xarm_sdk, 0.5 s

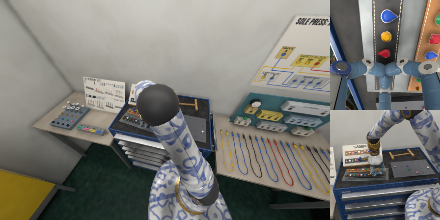R 455 172 990, 0 1 -100, 52 -85 0, 0, tips 0 -8 132, 7 4 132, -7 4 133. Base. Camera 16 137 1605, 66 -11 -74, -17 -99 0
arm.set_servo_cartesian([455.4, 172.4, 990.2, -179.8, -0.2, 31.3])
arm.set_gripper_position(0)
arm.move_thumb(0.0, -7.6, 131.8)
arm.move_index(7.0, 4.2, 131.9)
arm.move_middle(-6.6, 3.9, 132.5)
base.move(0.0, 0.0, 0.0)

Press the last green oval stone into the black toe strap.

arm.set_servo_cartesian([456.6, 172.9, 980.2, -180.2, 0.0, 31.8])
arm.move_thumb(0.0, -4.2, 130.7)
arm.move_index(1.0, 1.0, 129.4)
arm.move_middle(-1.2, 0.5, 129.7)
base.move(0.1, -0.1, 0.0)
